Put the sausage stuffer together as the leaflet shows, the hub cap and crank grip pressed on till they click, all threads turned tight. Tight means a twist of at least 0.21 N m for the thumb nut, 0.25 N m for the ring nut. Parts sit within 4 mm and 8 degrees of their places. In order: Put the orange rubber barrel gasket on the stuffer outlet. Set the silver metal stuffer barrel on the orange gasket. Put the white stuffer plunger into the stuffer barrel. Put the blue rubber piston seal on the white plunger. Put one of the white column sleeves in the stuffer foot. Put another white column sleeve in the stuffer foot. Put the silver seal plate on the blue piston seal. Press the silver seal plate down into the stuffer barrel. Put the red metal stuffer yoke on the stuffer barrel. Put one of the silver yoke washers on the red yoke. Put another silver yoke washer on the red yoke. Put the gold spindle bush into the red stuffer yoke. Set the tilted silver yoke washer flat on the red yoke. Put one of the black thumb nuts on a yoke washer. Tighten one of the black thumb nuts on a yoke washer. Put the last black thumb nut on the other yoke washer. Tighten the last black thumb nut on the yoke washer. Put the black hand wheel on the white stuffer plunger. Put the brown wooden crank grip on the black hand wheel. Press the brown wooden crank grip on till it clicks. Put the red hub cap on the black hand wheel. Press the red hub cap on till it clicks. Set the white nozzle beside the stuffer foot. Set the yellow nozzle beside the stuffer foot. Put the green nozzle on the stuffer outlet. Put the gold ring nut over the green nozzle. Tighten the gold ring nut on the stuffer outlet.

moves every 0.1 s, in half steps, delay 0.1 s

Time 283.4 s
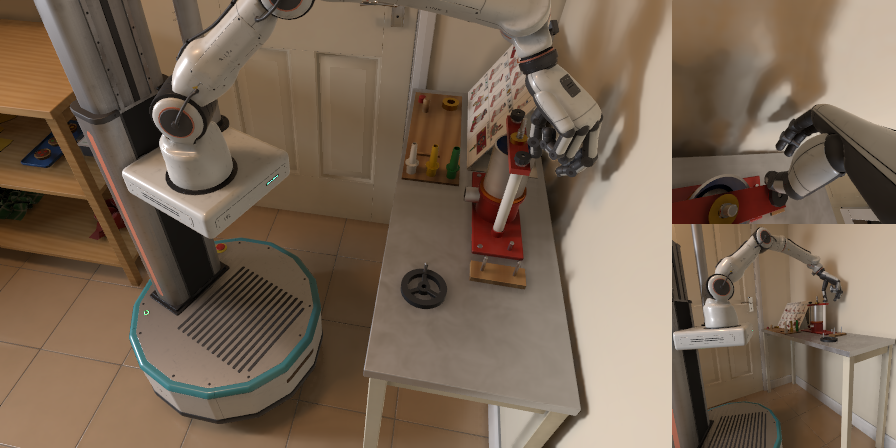C546 R610651437499600501570501429041t528534678i534596678m509596677r486557594l469556585e479573466

R443494504t492501499
R462498536
R478500541
R490500538t502495501
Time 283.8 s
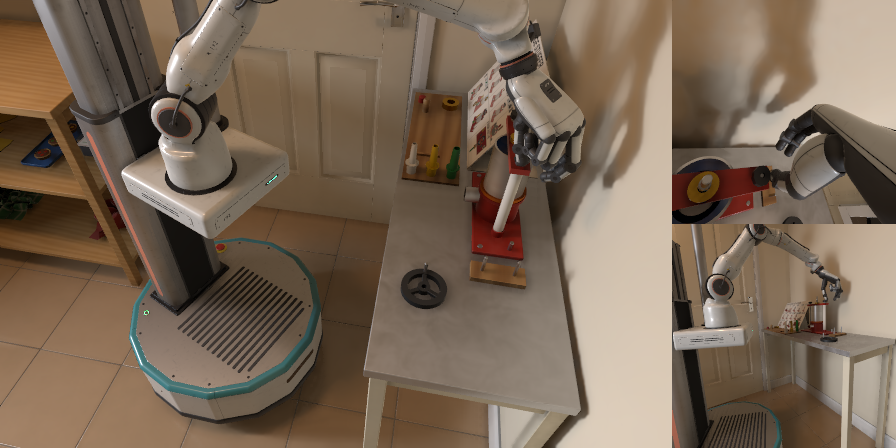C546 R600650438501600500570499429032t518543675i533596678m509596677r486557594l469556585e471566468

R502502537t505491502
R507504533t506492502
R504504531t508493502
R497508523500490500500t510494502
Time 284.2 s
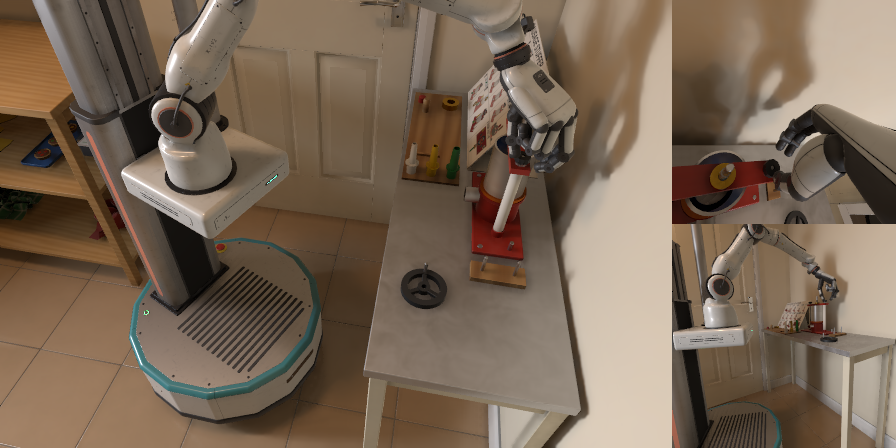C546 R600649444501600500571500429039t517536676i533596678m509596677r486557594l469556585e471566470

R495504509500474500500t506499501
R494498501500460500500t500503500
R494500498501452498500t497504499
R494500498501450498500
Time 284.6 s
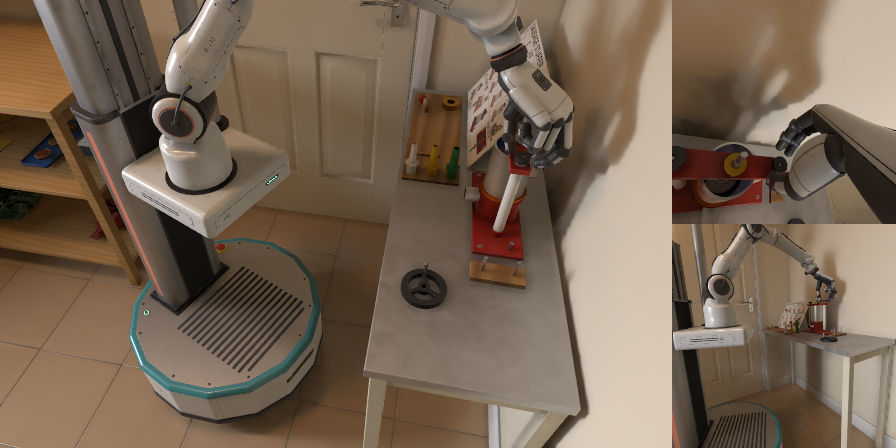C546 R600651446500600500585500447041t524534678i533596678m509596677r486557594l469556585e467564468

R495500496501450498500
R497500498501452498500t499501500
R497500498501456498500
R497498498501468498500t500505500i500496500m500496500
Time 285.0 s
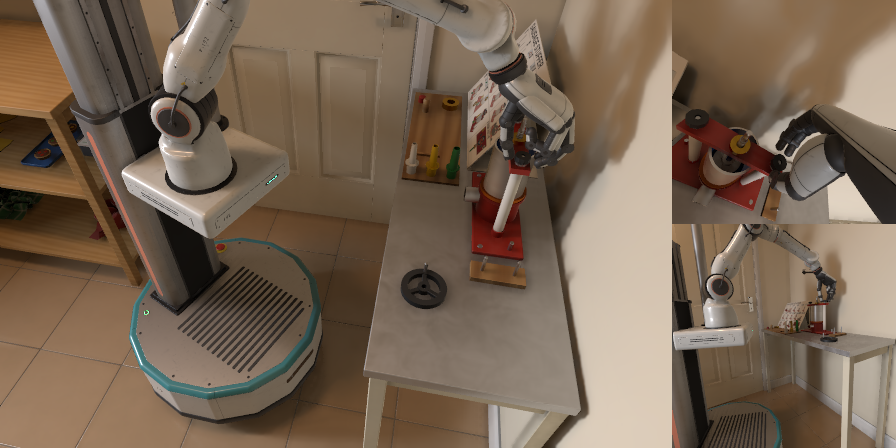C546 R599651446500600499598500480038t521537677i533596678m509596677r486557594l469556585e466564464

Rt500505500
R498496499503496500500t500505500i500496501m500496501
Rt500499500i500496501m500496501
Ri500495500m500495500
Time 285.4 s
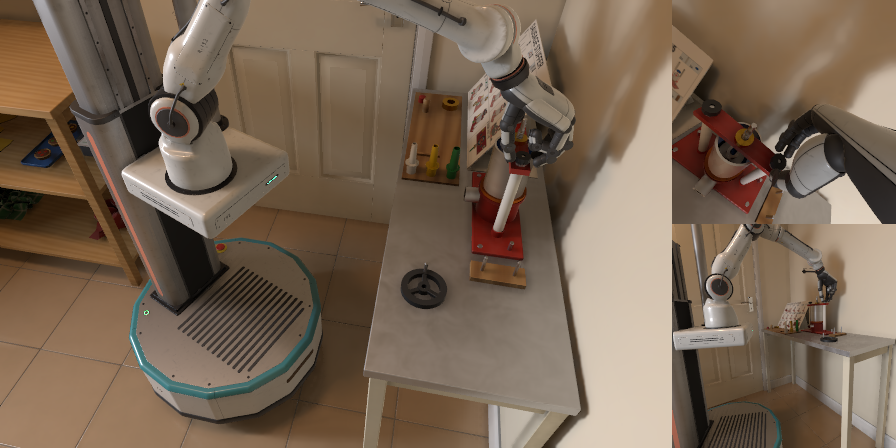C546 R599651445500600500600500491031t521539677i534592678m509592678r486557594l469556585e467564463

Rt500500499i500493499m500494499
Ri500493500m500494500
Ri500495500m500495500
Ri500501500m500495500
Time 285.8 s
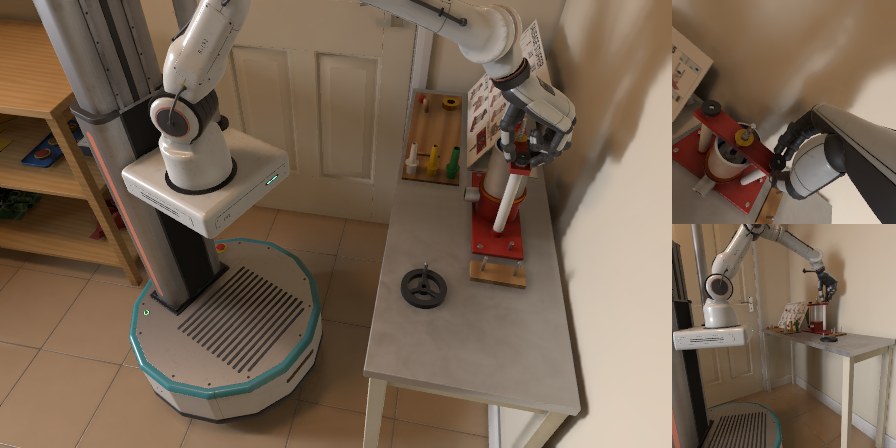C546 R599651445500600500600500491026t521538677i534585679m509584678r486557594l469556585e467564463

Rt500507499i499496499m499498499
Rt501520495i498489496m499493496r500501496l501501497
Rt502524494i498487496m499490495r500500496l501501496
Rr500500496
Rt503523494i498487496m500490496r500500496l501501496
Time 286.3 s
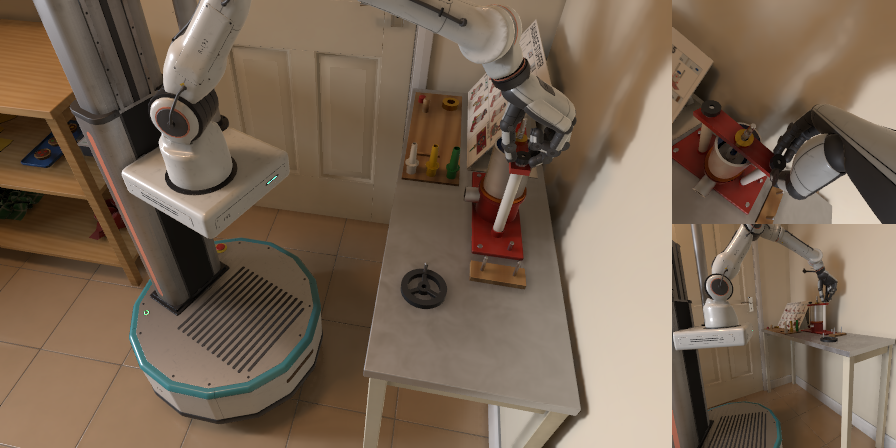C546 R599651445500600500600500491022t521540676i534584678m509582677r486557590l470556581e467564463

Rr500500496
R497498500r500501496l501501497
Rr500501496l500501497
hold
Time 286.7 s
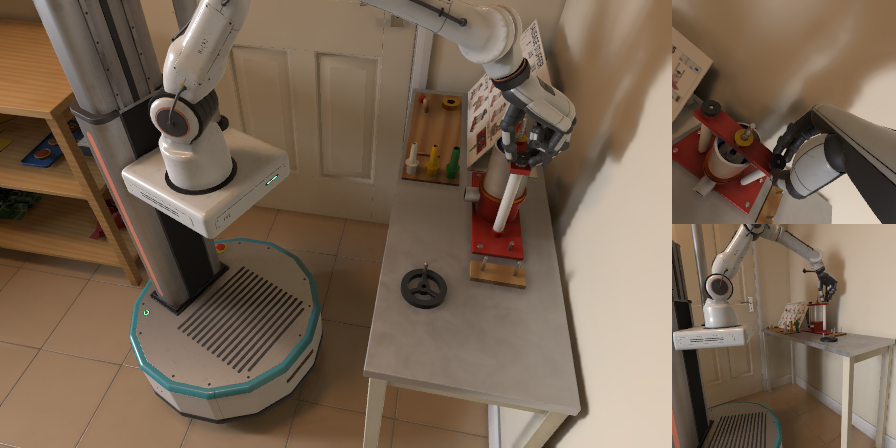C546 R599651445500600500600500491022t521540676i534584678m509582678r486558585l470558577e467564463

R497498500500502500500r499501496l500501497
R497498500500516500500
R496498499500532500500t503525493i497486495m499490495r500501497l500501497
R496498499500538500500t504528491i497485494m499488494r500502498
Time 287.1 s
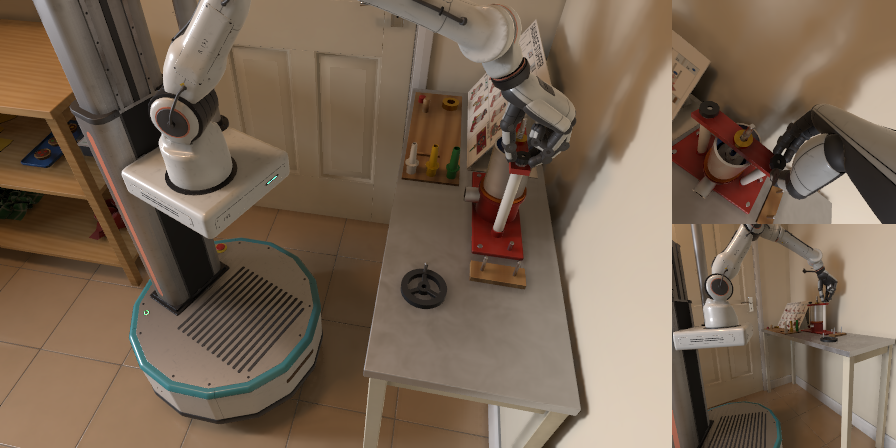C546 R599651445500600501599500483022t520540676i534584678m509583678r486559581l469559574e466564464

R496498499498538499500t506531490i496483494m499486494
R496498499498540499500t508532490m499486494r499502499
R497498498499540502500i496483494
R497498498499538502500m499485493
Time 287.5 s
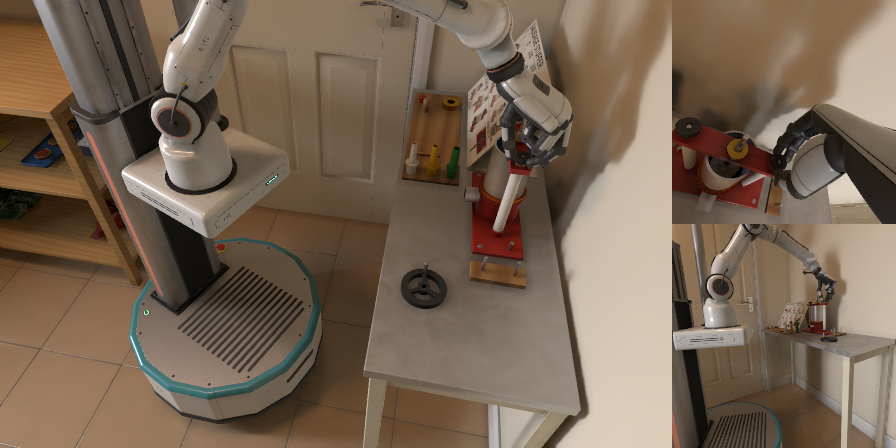C546 R599651446501600501589499455020t517542676i535583678m509582678r486561579l469560572e467564467

R497498498499540502500
R496498499499540502500t511531489
R496498499497538500500
R496498499499538502500
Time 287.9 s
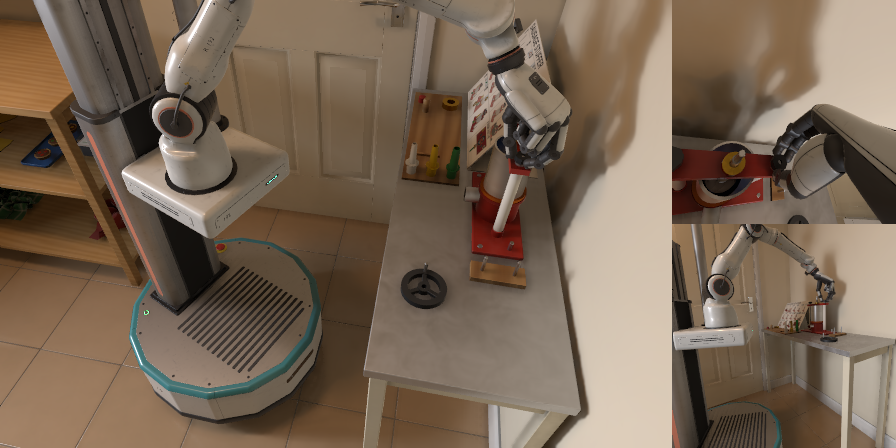C546 R599651446501600501572500431019t517542676i535583678m509582678r485561579l469560572e470566470

R497498498499538502500
R497498498499540502500t512531490i495483493
R494498498499540502500
R494498498499540502500
